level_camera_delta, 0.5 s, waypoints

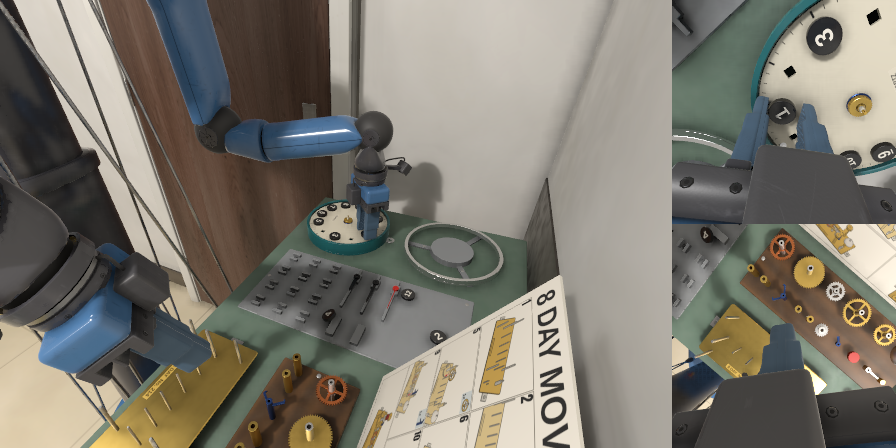R -146 288 204, 41 89 19, 43 0 -90, 0. L 63 434 623, -2 100 0, -32 -1 95, 29. Base. Camera 477, -1 56 83, 100 2 0

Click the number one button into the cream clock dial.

R500500500 L499495500500499498484 B500500500
